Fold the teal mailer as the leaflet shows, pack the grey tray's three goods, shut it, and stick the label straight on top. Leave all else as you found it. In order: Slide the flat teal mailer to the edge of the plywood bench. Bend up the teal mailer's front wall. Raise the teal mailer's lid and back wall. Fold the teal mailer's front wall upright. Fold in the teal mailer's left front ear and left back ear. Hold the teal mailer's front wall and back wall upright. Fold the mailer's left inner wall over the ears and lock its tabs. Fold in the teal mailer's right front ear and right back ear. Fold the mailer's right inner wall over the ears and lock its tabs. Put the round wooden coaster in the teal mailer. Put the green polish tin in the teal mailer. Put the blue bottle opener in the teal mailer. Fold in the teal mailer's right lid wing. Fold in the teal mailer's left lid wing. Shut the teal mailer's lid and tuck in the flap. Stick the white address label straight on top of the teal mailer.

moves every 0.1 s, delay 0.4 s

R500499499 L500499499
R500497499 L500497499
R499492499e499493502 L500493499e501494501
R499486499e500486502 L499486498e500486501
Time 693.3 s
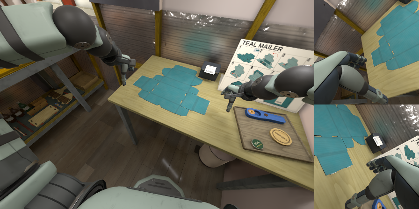C552 R578596329501600500517500599081t513490603i518589604m503590605r489590602e603523247 L468572347500600500484500401081t513510603i518411604m503411605r489410602e413516279 E509551

R499480499e500481502 L499480498e500481501
R500475498e499478500 L499475499e502479500
R500475499e499478500 L500475499e502479500
R500477499e499479501 L500477499e502479501
R499479499e499480502 L500479499e501480501
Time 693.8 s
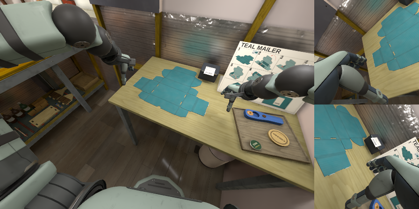C552 R578595329501600500517500599081t513490603i518589604m503590605r489590602e603522247 L468572347500600500484500401081t513510603i518411604m503411605r489410602e413516279 E509551

R499481499e500481502 L500481499e501481502
R500481499e500481502 L499481499e500481502
R500479499e500480501 L499479499e501480501
R500479499e499480501 L500479498e501480501
R499479499e499480501 L500479498e501480501
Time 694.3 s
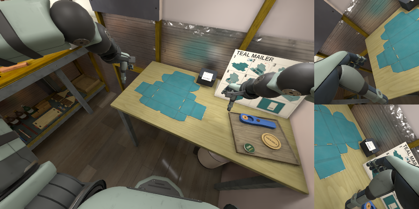C552 R578594329501600500517500599081t513490603i518589604m503590605r489590602e602523246 L468571347500600500484500401081t513510603i518411604m503411605r489410602e413517279 E509551

R499480499e500481502 L500480499e501481502
R499480499e500481502 L499480499e501481502
R500481499e500481502 L499482499e501481502
R500485498e500482503 L499485499e500482503
R500492498e501488503 L500491499e500488503
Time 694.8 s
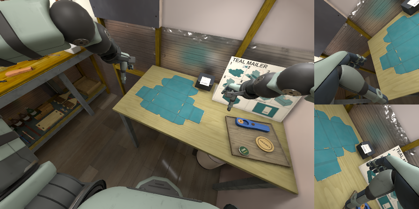C552 R578594329501600500517500599081t513490603i518589604m503590605r489590602e602523246 L468570347500600500484500401081t513510603i518411604m503411605r489410602e413517279 E509551

hold
hold
hold
hold
L499499498
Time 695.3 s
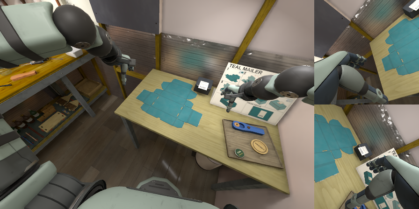C552 R578596329501600500517500599081t513490603i518589604m503590605r489590602e603523247 L468572347500600500484500401081t513510603i518411604m503411605r489410602e413516279 E509551

R496504498499498499500 L500505497500501501500
R490515497498496497500 L500516497499503502500
R483528496497493495500 L500529497499504503500
R477537495495490494500 L500541495498506504500
R475541494494489494500 L500547494498507505500
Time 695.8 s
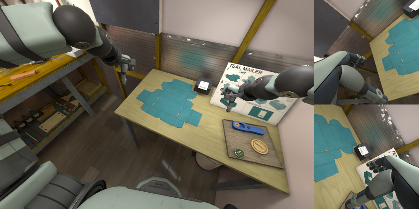C552 R578596329501600500516500599081t513490603i518589604m503590605r489590602e603523247 L468573347500600500484500401081t513510603i518411604m503411605r489410602e413516279 E509551

R475541494494488493500 L501548494498507505500
R478537493495490494500 L501548493498507505500
R483528494496492496500 L501548493498508506500e506517521
R490517496498495497500 L502547493498508506500e507519522
R496506498 L502546493498507505500e509520522
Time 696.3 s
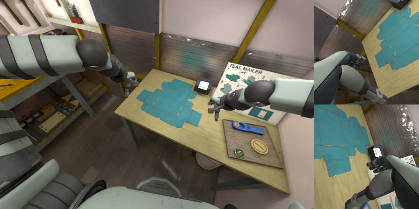C552 R567616327513599491498509600081t513490603i518589604m503590605r489590602e595525262 L468595345491600497473495404081t513510603i518411604m503411605r489410602e413522286 E509551

L502539494498506504500
L502528495499505503500
L500517496
hold
L500500498499500500500
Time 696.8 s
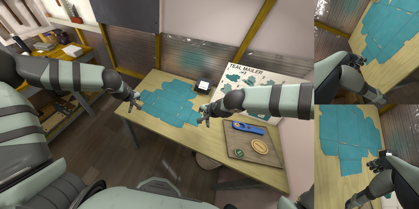C552 R562625325519598489491513599081t513490603i518589604m503590605r489590602e590527269 L469621341480598495461488409081t513510603i518411604m503411605r489410602e418531297 E509551

L500499499
R500500499
E494505
E478516
E464527
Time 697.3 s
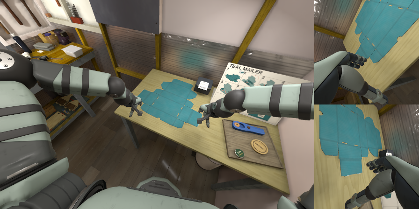C552 R562625325519598489491513599081t513490603i518589604m503590605r489590602e590527269 L469625341479598495459486410081t513510603i518411604m503411605r489410602e419533299 E509551

E465526
hold
hold
hold
hold
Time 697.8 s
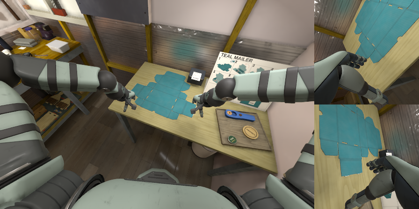C556 R552624332520598490481513597081t513490603i518589604m503590605r489590602e586526279 L458624339479598492468486406081t513510603i518411604m503411605r489410602e412532292 E503556

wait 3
B500503498
B502514491
B504528481
B507540472
B508548467
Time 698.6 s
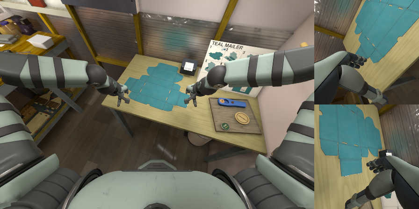C559 R547623336520598491476513596081t513490603i518589604m503590605r489590602e583525285 L452623337480598491473486405081t513510603i518411604m503411605r489410602e409531288 E500558

B509553464
B509552465
B508546468
B506536474
B504524483
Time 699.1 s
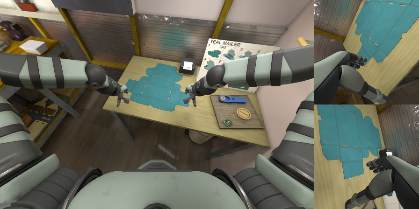C559 R546623336520598492476513596081t513490603i518589604m503590605r489590602e580525284 L451623337480598491473486405081t513510603i518411604m503411605r489410602e406531290 E500558

B502511493
hold
hold
hold
hold
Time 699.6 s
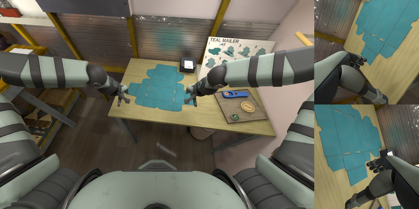C559 R548623336521597491476514596081t513490603i518589604m503590605r489590602e585525284 L453623337480598491473486405081t513510603i518411604m503411605r489410602e411531288 E500558

hold
hold
hold
hold
hold
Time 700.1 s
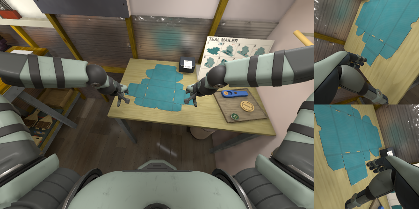C559 R546623336520598492476513596081t513490603i518589604m503590605r489590602e582525285 L452623337480598491473486405081t513510603i518411604m503411605r489410602e408531288 E500558

Lt500502499i500497498m500499499
Lt500509496i500490495m500493497r500497498
Lt500515491i500485491m500487493r500490494
Lt499516489i500486490m500486491r500486492
Lt499512490i500488490m500487490r500486491
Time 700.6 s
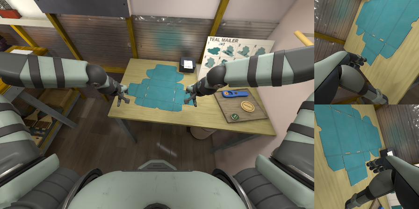C559 R547623336520598491476513596081t513490603i518589604m503590605r489590602e583525285 L452623337480598491473486405081t513510603i518411604m503411605r489410602e409531288 E500558

Lt500507494
Lt501503496m500494495r500494494
Lr500496496
Lr500497497
Rt500498499i500503498m500501499
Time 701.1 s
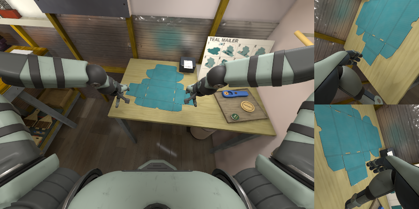C559 R547623336520598491476513596081t513490603i518589604m503590605r489590602e583525285 L452623337480598491473486405081t512529591i518392592m503393594r489395593e409531288 E500558

Rt500491496i500510495m500507497r500504498
Rt499485492i500514492m500514492r500511494
Rt498483488i500517487m500515490r500514491
Rt499488490i500512490m500513489r500513491
Rt501494494m500509493
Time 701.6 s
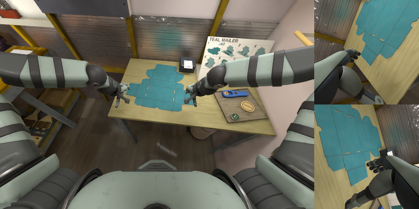C559 R547623336520598491476513596081t513489603i518589604m503590605r489590602e583525285 L452623337480598491473486405081t513531588i518390590m503389591r489389588e409531288 E500558

Rt501497497m500505496r500507494
hold
R500500500t500501501i500499501m500498501r500497502 L500500500t500499502i500501501m500502501r500501501
R502504510500503500500t500505504i500495504m500494505r500492506 L502502511t500496505i500505504m500505504r500505504
R505509521501506500500t500508506i500492506m500491507r500489508 L504506524501502500500t500492507i500508507m500508507r500508507
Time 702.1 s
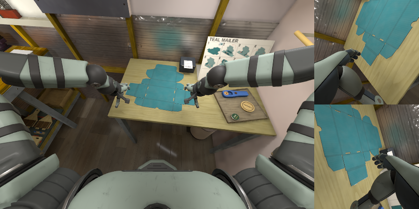C559 R547623336520598491476513596081t512470591i518609590m503609592r489606592e583525285 L452623337480598491473486405081t513531588i518390590m503389591r489389588e409531288 E500558

R508514533501508500500t500510508i500490508m500490508r500489508 L505510538501503500500t500490508i500510508m500510508r500510508
R510516542501510501500t500508506i500490508m500489508r500489507 L506512547501503499500t500492506i500511508m500511508r500511507
R511517544501512501500t500506503i500489507m500489506r500495503 L507512550501503499500t500494504i500511507m500511507r500511507
R511519542502512500500t500505503i500493504m500494503r500495502 L507512550501503500500t500496502i500507504m500506503r500505503
R509523538502509500500t500506503i500493503m500495502r500497502 L507512549502503500500t500495502i500507503m500506503r500504503
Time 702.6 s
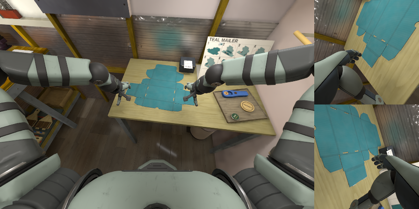C559 R548626343520598491482513597081t512475594i518604595m503604597r489601596e580529290 L453625345479598492471487405081t513526594i518396595m503395596r489395593e413534293 E500558

R508528534501506500500t500506503i500496502m500497502 L507512549502503499500t500494503m500504502r500504502
R506529525501503500500t500503501i500496502m500497502 L507518546502502499500t500497501m500501500
R503525516t500507501i500493502m500496501r500499500 L506525542t500491502i500508503m500505501
R502514508t500502501i500499500m500499500 L504528532501501500500t500499501i500500501m500501501
R501504501i500502500m500501500 L503526520t500496501i500501500m500502501
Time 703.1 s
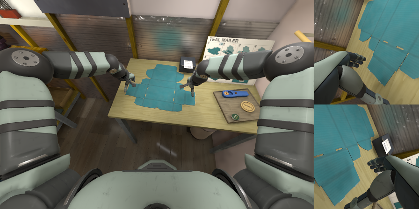C559 R553636363517598489500511599081t512484601i518592603m503592604r489592601e573540298 L456632370479598494467488407081t513516600i518408603m503407604r489406600e424543301 E500558

Ri500504499 L501516508t500501500i500497499m500499500
hold
hold
hold
hold
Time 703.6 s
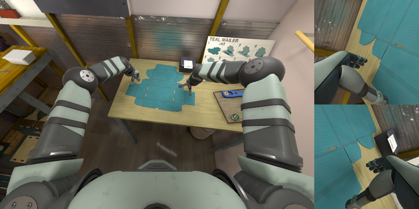C559 R555647371517598489502511599081t512490603i518588605m503589605r490590602e568550302 L459645390480598496463488408081t513510603i518414605m503411606r489410602e441563308 E500558

hold
hold
R500498498 L499498496
hold
hold
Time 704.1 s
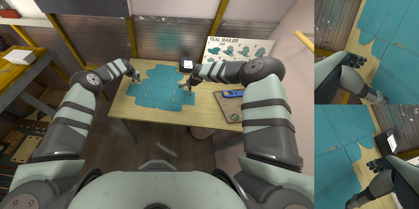C559 R555647372517598489502511599081t512489603i518589604m503590606r490590602e569550303 L460646391480598496464489408081t513510603i518411604m503411605r489410602e442565308 E500558

hold
hold
hold
hold
hold
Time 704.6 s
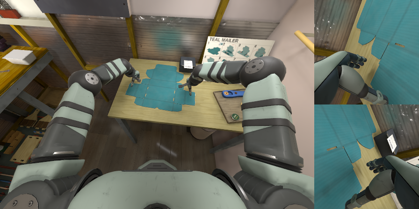C559 R555646372517598489502511599081t512489603i518589604m503590606r490590602e569550303 L459646391480598496464489407081t513510603i518411604m503411605r489410602e442565308 E500558

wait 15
R501512500 L499512501
R502524502 L498524503
R502524502 L499525502
R500517501 L500517501
R499513498 L500512498
R499510497 L499510496
R499506497 L500505495
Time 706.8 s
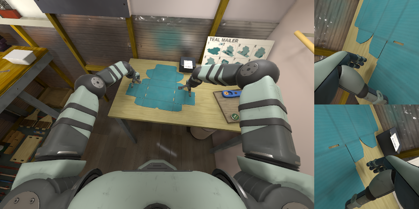C559 R556652372517598489502511599081t512489603i518589604m503590606r490590602e568554304 L459652392480598496464489407081t513510603i518411604m503411605r489410602e444571309 E500558

hold
R500502499
Rm501499500 L499502497
hold
hold
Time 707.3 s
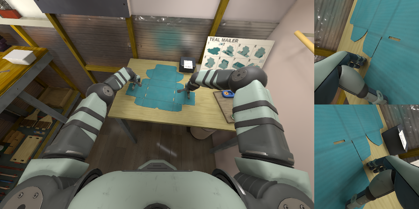C559 R556658373517598490502510599081t512489603i518589604m503590605r490590602e566560306 L459658393480598497464490407081t513510603i518411604m503410605r489410602e448579308 E500558

hold
hold
L500502496499500500500
hold
hold
Lm501499501
Rm501500500
hold
Rm502500501 Lm502499500
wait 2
Lm501498500
hold
R498502496 L500502492
R494501491e502502500 L502501486
R490501484 L500501480
R489501479499498500500m501498500 L496500474499498500500e473484500
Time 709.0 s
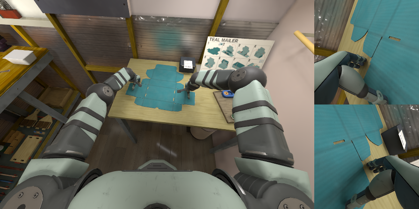C559 R556658373517598490503509600081t512489603i518589604m503589606r490590602e566560306 L459658394480598498464491407081t513510603i518411604m504411605r489410602e448579308 E500558

R488500475499496500500 L492500470499497500500m501504501e472484499
R487500473499496500500m501496500 L490500469499497500500m501505501e475483496
R487500473499496500500m501497501 L490500469499497500500e477486495
R487500474499495500500m500497501 L490500470499497500500m500505500
R487500474499495500500 L490500471499497501500
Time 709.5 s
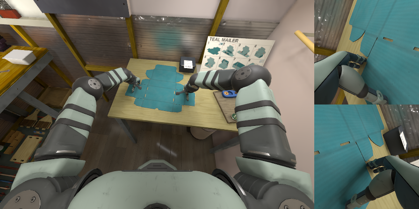C559 R552658368517598491502509600081t512489603i518589604m504592605r490590602e568558304 L459658386480598498465491407081t513510603i518410604m504406605r489410602e438571308 E500558

R488501474499496500500 L490500471499497501500
R488501473499496500500 L491500471499497500500m500502501
R488500473499495501500i501499500 L491500470499497500500m500501501
R488500474499495501500 L491500471499497500500
R489501475499496500500i502500500 L491500471499497500500m499501500
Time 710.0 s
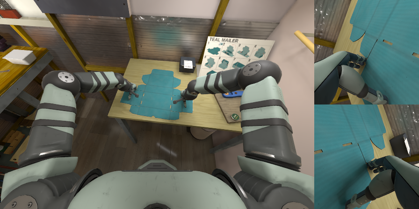C559 R546658355518598492493509599081t512489603i517590604m504590605r490590602e569553303 L454658371480598496471491405081t513511603i518410604m504411605r489410602e425562306 E500558

R492497483499497500500m500499500 L492500471499497500500m499500500
R498491494 L492500471499498500500e484499492
R504485503i502501500m500501500 L492500472500498500500i502502500m500499500
R506484504 L492500474500497500500i502502501m500499500
R505488503i499500500 L493496482m500499500
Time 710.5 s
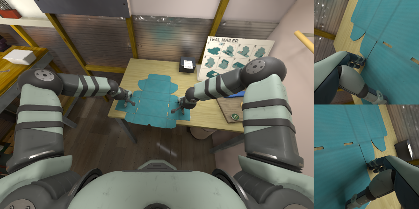C559 R540658342519598493486509599081t512489603i517589604m504589606r490590602e569550303 L448658356481598495477490403081t513510603i516410604m504412605r489410602e415557302 E500558

R503494501 L495490494
L497485503i500501500
L498484505i499500500
L498488504
L499494501i499498499
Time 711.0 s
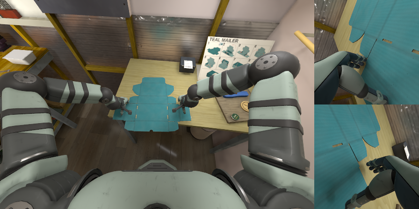C559 R541652342519598493484510598081t512489603i518589604m504589606r490590602e571545301 L444658342481598494481490402081t513510603i519411604m503411605r489410602e408556298 E500558

L500498500
hold
Li500497499
hold
hold
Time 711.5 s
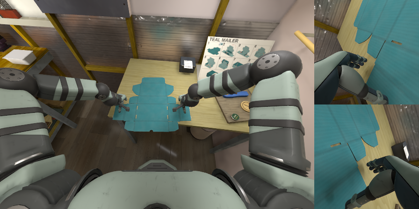C559 R541652342519598493484510598081t512489603i518589604m504589606r490590602e571545301 L443652344481598493481490402081t513510603i518412605m503410605r489410602e406551296 E500558

L501499499
hold
hold
hold
hold
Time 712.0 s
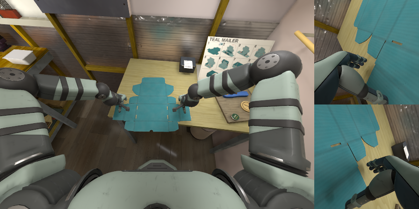C559 R541652342519598493484510598081t512489603i518589604m504589606r490590602e571545301 L443652344481598493481490402081t513510603i518412604m503410605r489410602e407551296 E500558

hold
B498501500
B489506500
B477514500
B468519500
B468519501
B477513501
hold
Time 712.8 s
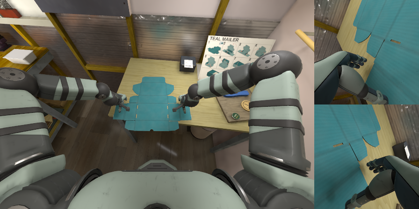C559 R540653341518598492484511598081t512489603i518589604m504589606r490590602e571545300 L443652343481598493481489402081t513510603i518411604m503410605r489410602e406551295 E500558

hold
L507503507
hold
hold
hold
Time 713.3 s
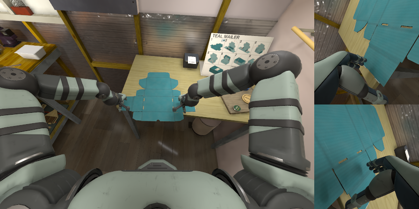C558 R542652343519598493485510598081t512489603i518589604m504589606r490590602e573545303 L444652346481598494481490402081t513510603i518411604m503410605r489410602e409552299 E500558

hold
hold
hold
hold
hold
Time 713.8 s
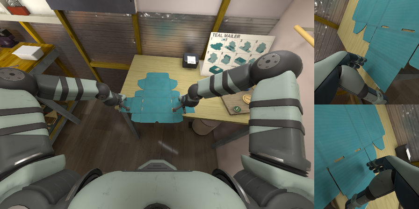C559 R541651342519598493484510598081t512489603i518589604m504589606r490590602e572545302 L443652344481598494481490402081t513510603i518411604m503410605r489410602e407551297 E500558

hold
hold
hold
hold
hold
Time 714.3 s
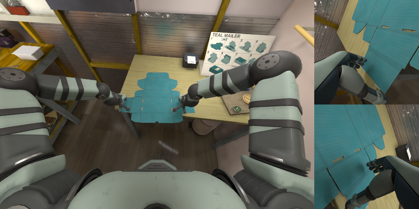C559 R541652342519598493484510598081t512489603i518589604m504589606r490590602e571545301 L443652344481598493481490402081t513510603i518411604m503410605r489410602e407551296 E500558

hold
hold
hold
hold
L500499499
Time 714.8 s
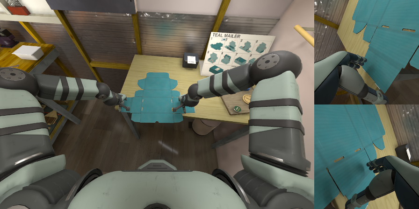C559 R541652342519598493484510598081t512489603i518589604m504589606r490590602e571545301 L443652344481598493481490402081t513510603i518411604m503410605r489410602e407551296 E500558

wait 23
R499499501500499500500r500499500 L502499498501501499500t500498501i500501500
R494499509500496502500t500503501i500497501m500497500r500496500 L513497491503504496500t500491502i500504501m500504500r500504500
R488500519501491503500t501505502m500499500 L524494483505508492500t500490502i500506501m500507500r500507500
R483500528501487505500t501516503i500492502m500496500 L531493479507510490500t500493501i500507500m500510500r500509500
R480500534501485506500t500501500i500498500m500498499 L532493478508511489500t500496500m500505500r500505500
R479500537501485506500m500499500 L532494477508512488500i500500499m500505500r500505500
R478500537502485506500 L532494478507512488500i500499499
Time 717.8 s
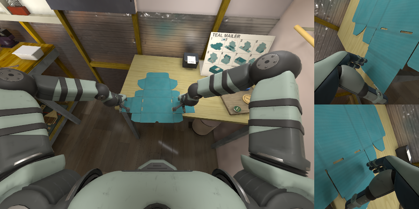C559 R540652344518598493482510598081t512490603i517589604m504589606r490588602e571545301 L445652343484599496478492403081t513508604i517415606m503411605r489411602e406551295 E500558

R478499536502484506500 L532495480507511488500t500498500m500501500
R479499536501484506500t500499500i500501500 L532497481508511488500t500490500i500505500m500503500e488527494
R480500536501485506500 L528500484511507489500t499500500i500501500m500501500e490536496
R480501534502486506500 L523502487514503491500
R486505526501489504500 L519503489515499492500m500499500
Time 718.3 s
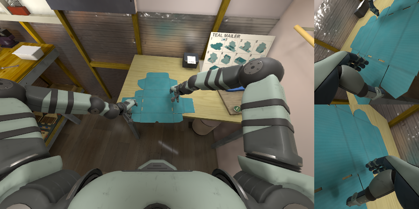C559 R529653363509600498456506589079t513494604i517585605m504586605r490586602e568552304 L463648332505599510459512410065t513499605i517421606m503422605r490421602e398556291 E500558

R492509516501493503500 L515504491517496493500
R497511507 L513507491517495494500t500501500
R500512501 L512509491517494495500e523565492
R501512498 L512509491518494494500e523564483
R501512498 L511510493517494494500e522556478
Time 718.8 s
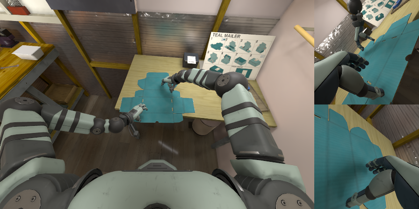C559 R517654382499600501432499573081t512493604i518586605m504586606r490586602e557571307 L479649324525591532455540420063t512499605i517423606m503423605r490422602e397582289 E500558

R502510498 L508513501513494496500e519541481
Rm499501500 L505515510508495497500e514526486
Rt500502501 L503514516504497498500e507514491
L502512517e501507494
Rt500502501i500499501 L501507511t500499500
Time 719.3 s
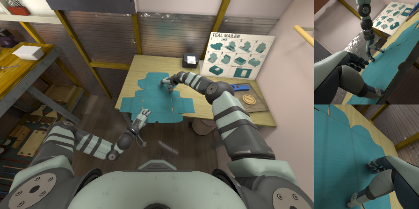C559 R516659385498600503431496572081t513491604i518586605m504585605r490586602e554577307 L484653321529576558467565431064t512499605i517423606m503422605r490422602e406609283 E500558

Rt500506502i500496501m499499501 Lt500498500
Rt500509503i500494502m500498501 Lt500497500
Rt500508502i500496501
Rt500506502i500499501m500499501 L501497500
R502510497t500507502i500498500m500498501 L501484501e492497496
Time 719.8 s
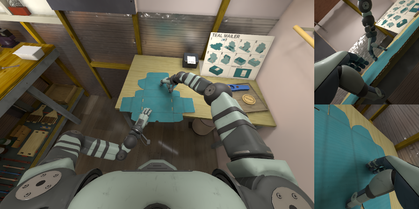C558 R516659386498600503431497572081t512491604i518586605m504585605r490586602e554578308 L486660328528571565473571435065t513501605i517423606m503422605r490422602e409617278 E500558

R502512497499500499500t500510502i500498500 L501468502e487492496
L500457506e487485504
R502513496t500509502i500499500 L500452511t499498500e488479511
R502514496498500500500t500507502i500501500 L501450517e489475514
Rt500506502i500502500m499499501 L502451523e491470517
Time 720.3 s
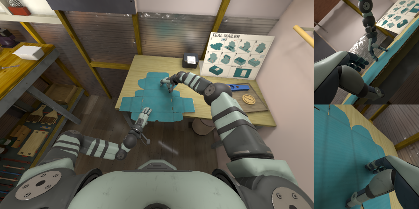C558 R516659386498600503431497572079t513492604i518581606m504584605r490586602e553579308 L485655328528571565472571435064t513499604i517423606m503422605r490422602e406615278 E500558

Rt499505501i500502499m499500500 L501456528e492463520
Rt499506502 L501460532e491459518
Rt500509502i500499500m500499501 L501468531500501501500e491462512
Rt500514503i500497500m500498501 L501478524e494474506
Rt500516503i500497500 L501498502500500500500
